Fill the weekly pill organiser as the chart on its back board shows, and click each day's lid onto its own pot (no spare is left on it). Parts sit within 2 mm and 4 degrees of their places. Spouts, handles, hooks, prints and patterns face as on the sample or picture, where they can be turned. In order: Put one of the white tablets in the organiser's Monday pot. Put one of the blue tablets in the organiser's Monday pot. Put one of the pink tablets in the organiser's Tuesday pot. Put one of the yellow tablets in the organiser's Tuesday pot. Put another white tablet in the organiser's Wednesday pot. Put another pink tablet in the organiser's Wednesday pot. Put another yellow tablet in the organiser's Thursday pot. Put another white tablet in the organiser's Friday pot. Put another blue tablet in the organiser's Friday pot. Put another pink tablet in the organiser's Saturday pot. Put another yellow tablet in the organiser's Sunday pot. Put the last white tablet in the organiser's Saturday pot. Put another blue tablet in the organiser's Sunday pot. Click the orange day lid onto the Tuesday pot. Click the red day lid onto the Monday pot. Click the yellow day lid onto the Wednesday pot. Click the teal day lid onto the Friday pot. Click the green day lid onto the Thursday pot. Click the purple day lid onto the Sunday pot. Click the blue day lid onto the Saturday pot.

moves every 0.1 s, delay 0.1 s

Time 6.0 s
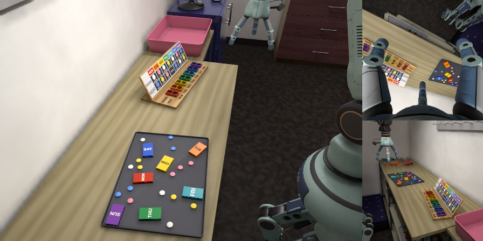C540 R570600491500600500470500405142t500418647i571541647m429541647e604522413

hold
B500499500
B501495501
B502491502
B503486502
B503482503
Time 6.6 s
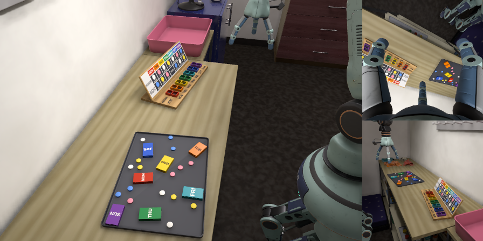C540 R570600492501600500470500405142t500418647i571541647m429541647e604522414

B504477504
B505474504
B505471505
B506469506
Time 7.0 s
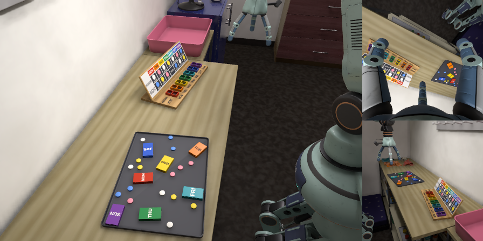C540 R570600501501600500471500404142t500418647i571541647m429541647e605522424

B506467506
B507464506
B507464506
B507463506
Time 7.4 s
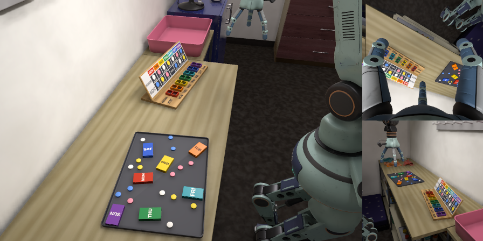C540 R569600515501600500473500404142t500418647i571541647m429541647e606522438

B507463506
B507464506
B506465506
B506467506
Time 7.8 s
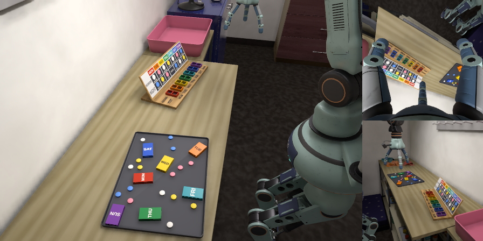C540 R569600531501600500475500403142t500418647i571541647m429541647e607522455

B506469506
B505472505
B504475504
B504479503
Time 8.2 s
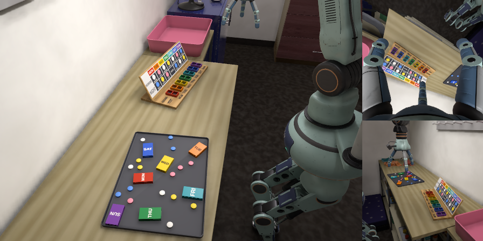C540 R568600544501600500476500403142t500418647i571541647m429541647e607522468

B503483503
B503487502
B502491502
hold
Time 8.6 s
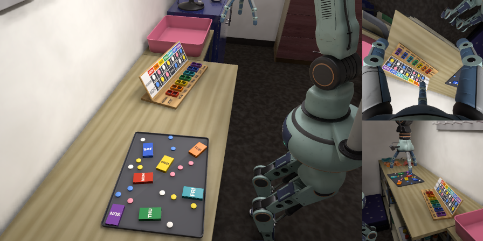C540 R568600552501600500477500403142t500418647i571541647m429541647e608522476

hold
hold
hold
hold
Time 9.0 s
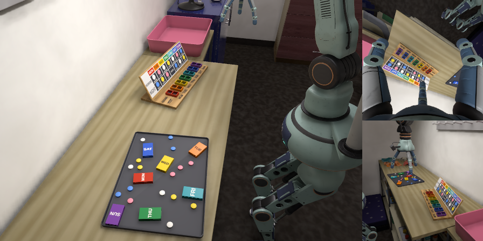C540 R568600552501600500478500403142t500418647i571541647m429541647e608522477

hold
hold
hold
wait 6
R498502494t500502500i498499500m502499500
